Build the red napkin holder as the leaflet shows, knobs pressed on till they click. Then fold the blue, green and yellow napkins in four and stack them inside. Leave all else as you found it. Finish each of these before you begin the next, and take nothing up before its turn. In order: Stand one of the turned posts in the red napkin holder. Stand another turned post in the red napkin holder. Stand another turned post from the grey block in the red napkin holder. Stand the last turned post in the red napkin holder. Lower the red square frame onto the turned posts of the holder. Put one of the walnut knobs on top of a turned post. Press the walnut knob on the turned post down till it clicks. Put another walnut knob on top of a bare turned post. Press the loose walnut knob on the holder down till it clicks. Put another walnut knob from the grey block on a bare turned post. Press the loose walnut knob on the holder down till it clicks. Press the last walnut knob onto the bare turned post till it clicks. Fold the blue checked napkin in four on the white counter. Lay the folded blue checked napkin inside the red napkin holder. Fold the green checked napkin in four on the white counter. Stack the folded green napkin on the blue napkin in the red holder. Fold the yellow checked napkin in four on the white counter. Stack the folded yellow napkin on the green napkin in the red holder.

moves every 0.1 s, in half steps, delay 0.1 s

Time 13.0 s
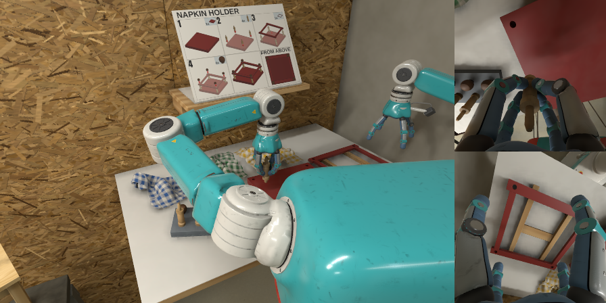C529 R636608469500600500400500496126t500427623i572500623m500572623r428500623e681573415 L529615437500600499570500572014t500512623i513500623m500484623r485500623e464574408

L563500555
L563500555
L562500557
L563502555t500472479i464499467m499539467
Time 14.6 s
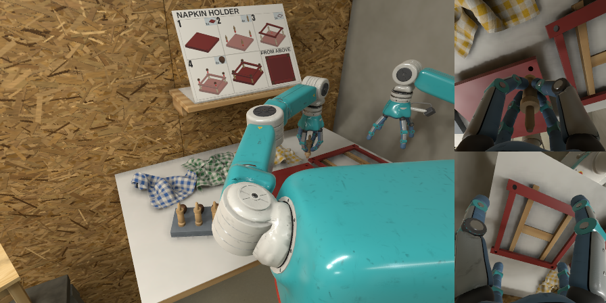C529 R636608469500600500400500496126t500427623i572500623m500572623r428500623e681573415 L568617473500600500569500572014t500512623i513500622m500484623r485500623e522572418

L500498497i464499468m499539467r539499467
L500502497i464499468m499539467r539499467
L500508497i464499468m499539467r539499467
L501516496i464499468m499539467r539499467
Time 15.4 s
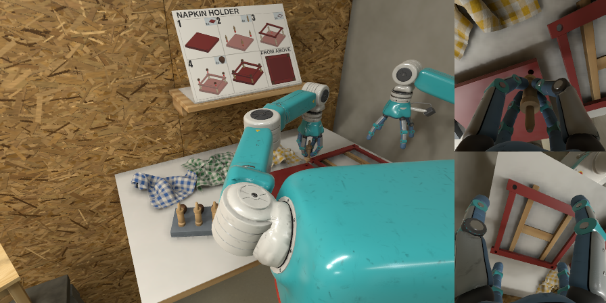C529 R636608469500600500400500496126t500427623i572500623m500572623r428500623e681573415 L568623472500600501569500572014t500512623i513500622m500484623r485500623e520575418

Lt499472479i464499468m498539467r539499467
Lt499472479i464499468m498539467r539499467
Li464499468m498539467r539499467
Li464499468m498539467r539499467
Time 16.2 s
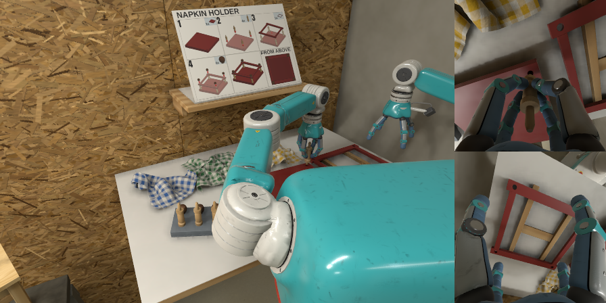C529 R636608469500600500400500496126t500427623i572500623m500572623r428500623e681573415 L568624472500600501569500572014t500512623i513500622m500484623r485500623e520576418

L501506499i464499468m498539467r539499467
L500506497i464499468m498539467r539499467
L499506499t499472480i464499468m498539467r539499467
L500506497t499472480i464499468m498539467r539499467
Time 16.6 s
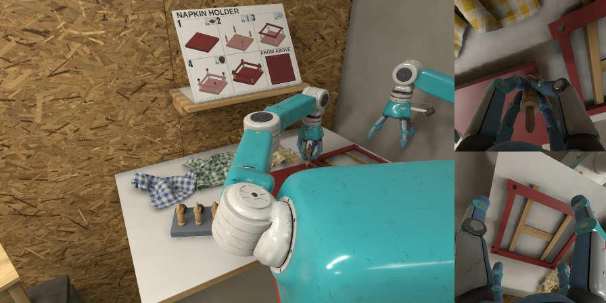C529 R636608469500600500400500496126t500427623i572500623m500572623r428500623e681573415 L568626473500600501569499572014t500512623i513500622m500484623r485500623e520577418

L500496497t499469475i461499461m498542460r542499460
Lt499466471i459499455m499544454r544499454
Lt499466471i459499455m499544454r544499454
Lt499467471i459499455m499544454r544499454
Lt499467471i459499455m498544454r544499454
Lt499467471i459499455m498544454r544499454
Lt499467472i459499457m498544455r543499455
L500500497t499471479i463499466m498540465r540499465
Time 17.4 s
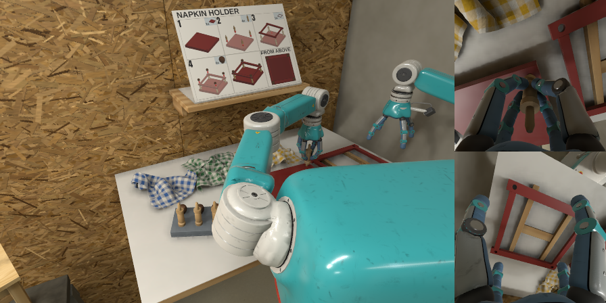C529 R636608469500600500400500496126t500427623i572500623m500572623r428500623e681573415 L568626473500600501569499572014t500512623i512500622m500484623r485500623e520577418

L500502497t499472480i464499468m498539467r539499467
L500506497t499471478i462499465m498541464r540499464
L500506497497500500500t499468473i460499459m498544457r543499457
Lt499465469i458499452m499545450r545499450
Lt499464467i457499449m499546447r545499447
L498502496t499464467i457499449m499546447r545499447
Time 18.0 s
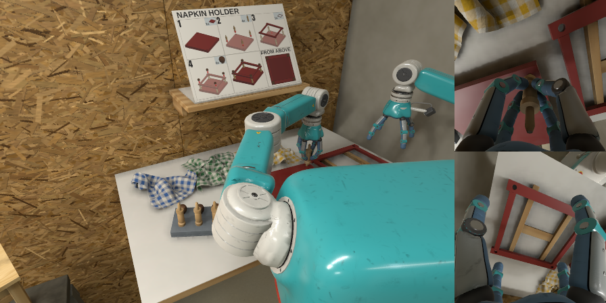C529 R636608469500600500400500496126t500427623i572500623m500572623r428500623e681573415 L568626473500600500569500572014t500512623i512500622m500484623r485500623e520577418

Li457499450m499546448r545499448
L500502494i457499450m499546448r545499448
L497498497t499465467i457499450m499546447r545499447
L499500499t499465467i457499450m499546447r545499447
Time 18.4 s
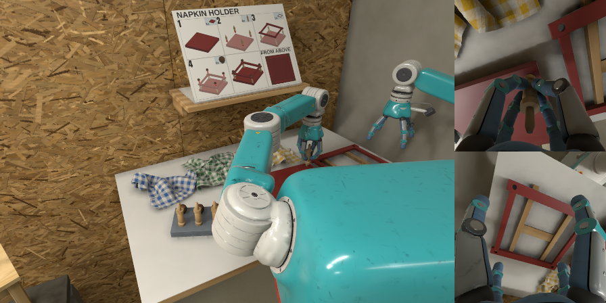C529 R636608469500600500400500496126t500427623i572500623m500572623r428500623e681573415 L568626472500600500569500572014t500512623i512500622m500485623r485500623e520577418

L500502497t499465467i457499450m499546447r545499447
Lt499465468i457499450m499546447r545499447
L500504497t499465468i457499450m499546447r545499447
L500506497t499465468i457499450m499546447r545499447
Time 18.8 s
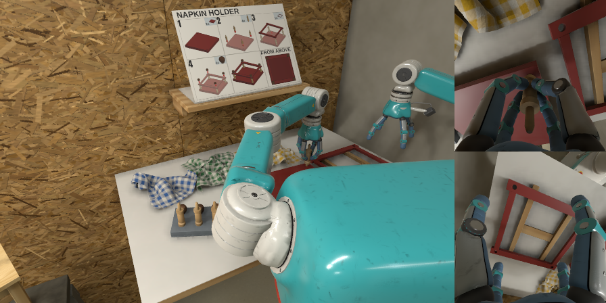C529 R636608469500600500400500496126t500427623i572500623m500572623r428500623e681573415 L568626473500600500569500572014t500512623i512500622m500484623r485500623e520577418

Lt499465468i457499450m499546447r545499447
L501504499t499465468i457499450m499546447r545499447
L503502500t499465468i457499450m499546447r545499447
Lt499465468i457499450m499546447r545499447
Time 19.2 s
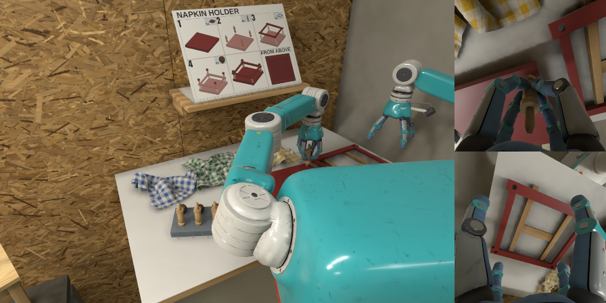C529 R636608469500600500400500496126t500427623i572500623m500572623r428500623e681573415 L568626473500600500569500572014t500511623i512500622m500484623r485500623e521577418

L503500497t499465468i457499450m499546447r545499447
L503500494t499465468i457499450m499546447r545499447
Lt499465468i457499450m499546447r545499447
L501498496t499465468i457499450m499546447r545499447
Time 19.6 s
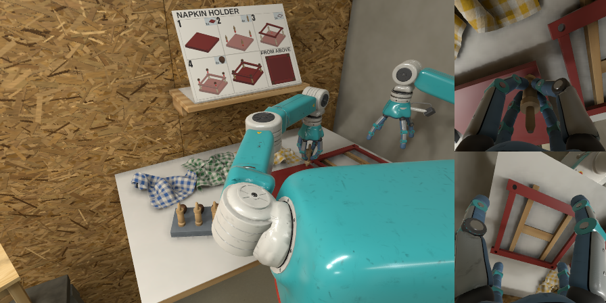C529 R636608469500600500400500496126t500427623i572500623m500572623r428500623e681573415 L568626473500600500569500572014t500512623i512500622m500484623r485500623e521577418

L501498493t499465468i457499450m499546447r545499447
L501500493t499465468i457499450m499546447r545499447
L501502496t499465468i457499450m499546447r545499447
L500504497t499465468i457499451m499546447r545499447
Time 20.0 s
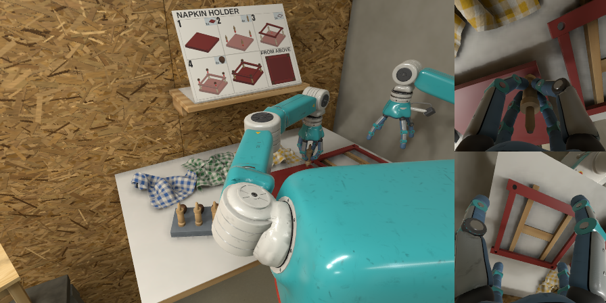C529 R636608469500600500400500496126t500427623i572500623m500572623r428500623e681573415 L568626472500600500569500572014t500512623i512500622m500484623r485500623e520577418

L498504496t499465468i457499451m499546447r545499447
L497504497t499465469i457499451m499546447r545499447
L496502499t499465468i457499451m499546447r545499447
L494500497t499465468i457499450m499546446r545499446
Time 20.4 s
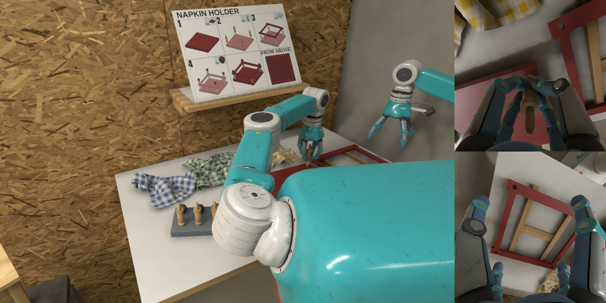C529 R636608469500600500400500496126t500427623i572500623m500572623r428500623e681573415 L568626472500600500569500572014t500512623i512500622m500484623r485500623e520577418

L494500497t499465468i457499450m499546446r545499446
L492498500t499465468i457499450m499546446r545499446
L493498502t499465468i458499450m499546446r545499446
L496502502t499465468i458499450m499546446r545499446
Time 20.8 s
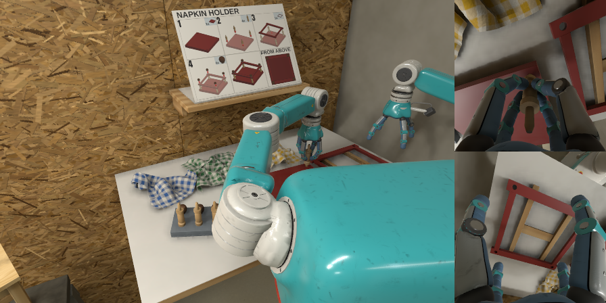C529 R636608469500600500400500496126t500427623i572500623m500572623r428500623e681573415 L567626472500600500569500572014t500512623i512500622m500484623r485500623e519577418

Lt499465468i458499450m499546446r545499446
L501504499t499465469i458499451m499546447r545499447
Lt499465469i458499451m499546447r545499447
L500502500t499465469i457499451m498546447r545499447
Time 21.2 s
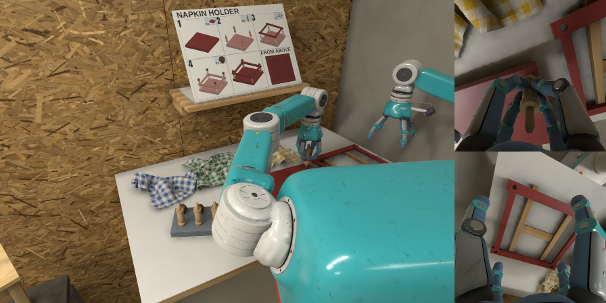C529 R636608469500600500400500496126t500427623i572500623m500572623r428500623e681573415 L567626472500600500569500572014t500512623i512500622m500484623r485500623e520577418

L501500501t499465468i457499451m498546446r545499446
Lt499465468i458499451m498546446r545499446
L500502500t499465468i458499451m498546446r545499446
L500504500t499465469i458499451m498546447r545499447
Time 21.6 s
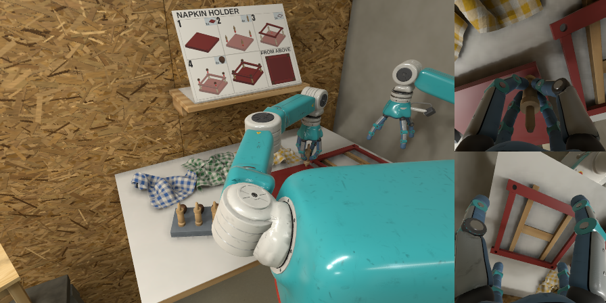C529 R636608469500600500400500496126t500427623i572500623m500572623r428500623e681573415 L568626473500600499569501572013t500512623i512500622m500484623r485500623e520577418

Lt499465468i458499451m498546447r545499446
Lt499465468i458499451m498546447r545499446
L501502501t499465468i458499451m498546447r545499446
Lt499465468i458499451m498546447r545499446
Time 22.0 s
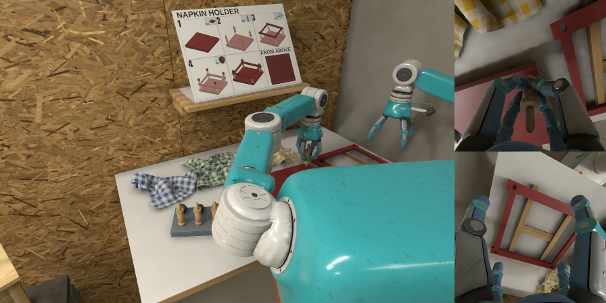C529 R636608469500600500400500496126t500427623i572500623m500572623r428500623e681573415 L568626473500600499569501572013t500512623i512500622m500484623r485500623e521577418

Lt499465468i458499451m498546447r545499446
Lt499465468i458499451m498546447r545499446
L501504499t499465468i458499451m498546447r545499446
L501506499t499465468i458499451m498546447r545499446
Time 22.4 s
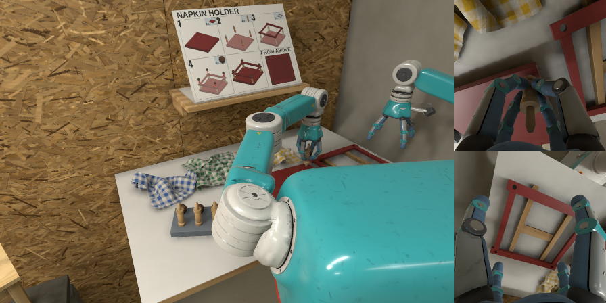C529 R636608469500600500400500496126t500427623i572500623m500572623r428500623e681573415 L568626473500600499569501572013t500512623i512500622m500484623r485500623e521577418

L500506500500500500500t499465468i458499451m498546447r545499446
L500508500496500502500t499465468i458499451m498546447r545499446
Lt499465469i458499452m498546448r545499446
L501508499496500502500t499465469i458499452m498546447r545499446
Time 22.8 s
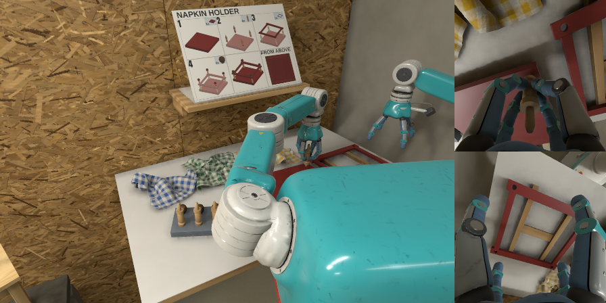C529 R636608469500600500400500496126t500427623i572500623m500572623r428500623e681573415 L568627473499600498569502572013t500512623i512500622m500484623r485500623e522577418

L500510497t499465469i458499452m498546448r545499446
L501512499496500502500t499465469i458499452m498546447r545499446
L500514497t499465469i458499452m498546447r545499446
L500516497t499465469i458499452m498546447r545499446
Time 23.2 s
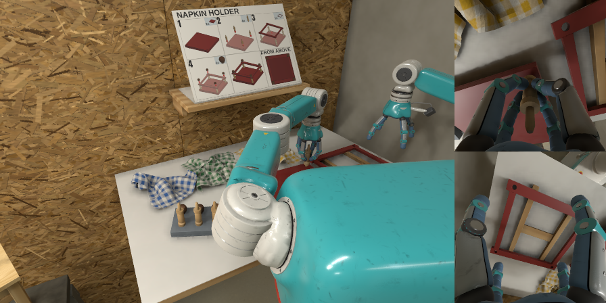C529 R636608469500600500400500496126t500427623i572500623m500572623r428500623e681573415 L568627473498600495569504572013t500512623i512500622m500485623r485500623e525577417

L500518497t499465469i458499452m498546447r545499446
L500518497497500500500t499465469i458499452m498546447r545499447
L500518497t499465469i458499452m498546448r545499447
L500520497t499465469i458499452m498546448r545499447
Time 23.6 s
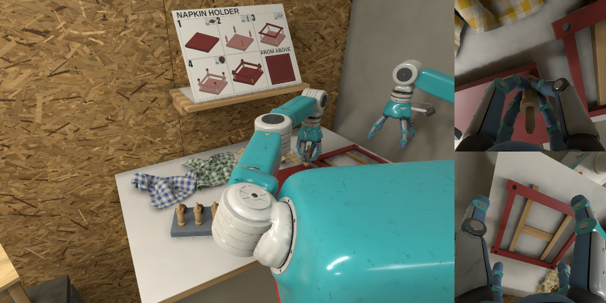C529 R636608469500600500400500496126t500427623i572500623m500572623r428500623e681573415 L568628473498600495569505572013t500512623i512500622m500485623r485500622e527578417

Lt499465469i458499452m498546448r545499447
L500518497t499465469i458499452m498546448r545499447
L500520497497500500500t499465469i458499452m498546448r545499447
Lt499465469i458499452m498546448r545499447
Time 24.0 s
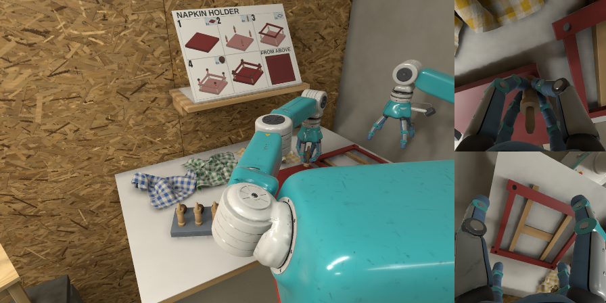C529 R636608469500600500400500496126t500427623i572500623m500572623r428500623e681573415 L568629473499600495569505572013t500512623i512500622m500485623r485500622e527579416

L500518497t500464466i457500450r545500449
L500520497
L500522497496500502500
hold
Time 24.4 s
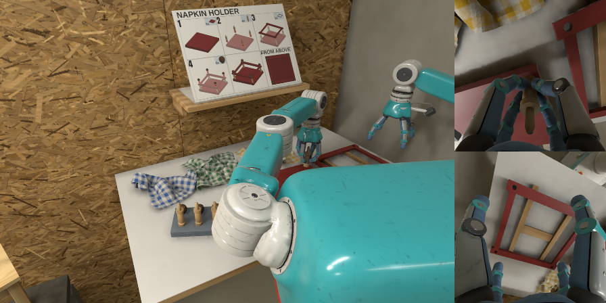C529 R636608468500600500400500496126t500427623i572500623m500572623r428500623e681573415 L568629473499600494569506572013t500511622i512500622m500484623r485500622e529579416

L501522496
hold
L500520497
L500514497
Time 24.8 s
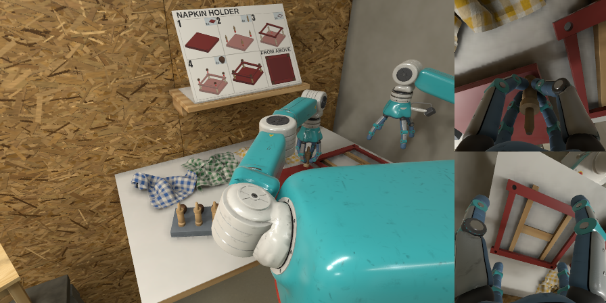C529 R636608468500600500400500496126t500427623i572500623m500572623r428500623e681573415 L568629473498600493569506572013t500511622i512500622m500484623r485500622e529579416

L500510497
L500508497
L500506497
hold
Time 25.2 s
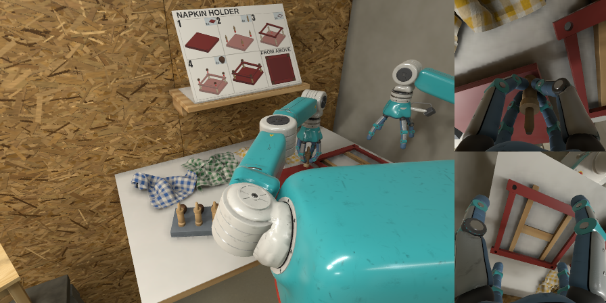C529 R636608469500600500400500496126t500427623i572500623m500572623r428500623e681573415 L568629473498600493569506572013t500511622i512500622m500484623r485500623e529578416

L500504497
hold
hold
L500504497500500500500
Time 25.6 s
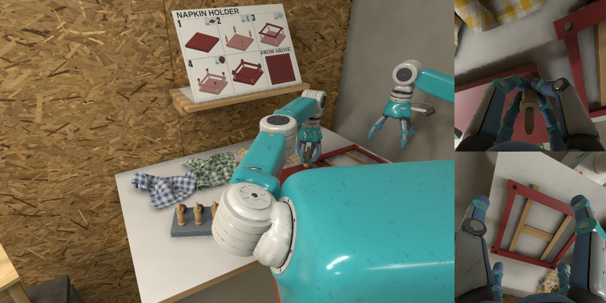C529 R636608469500600500400500496126t500427623i572500623m500572623r428500623e681573415 L568629473498600493569506572013t500511622i512500622m500484623r485500623e530578416

L500506497501500499500
L500508497
hold
L500512497500500500500
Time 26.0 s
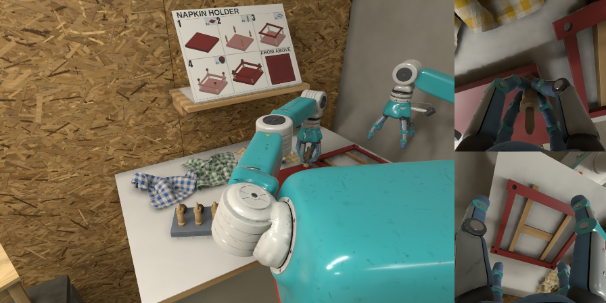C529 R636608469500600500400500496126t500427623i572500623m500572623r428500623e681573415 L568629473499600494569505572013t500511622i512500622m500484623r485500623e527579416

L500514497
L500516497
L501518499500500500500
L500518500
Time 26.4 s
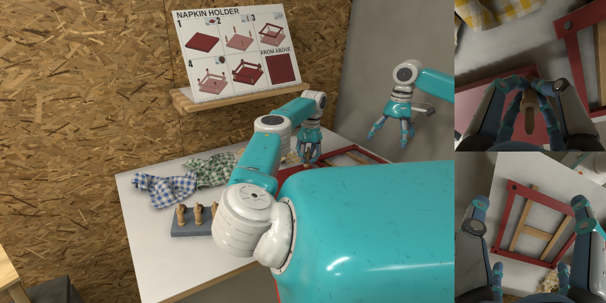C529 R636608468500600500400500496126t500427623i572500623m500572623r428500623e681573415 L568629472499600494569505572013t500511622i512500622m500484623r485500623e526579417

L500500503
hold
L501500501
hold
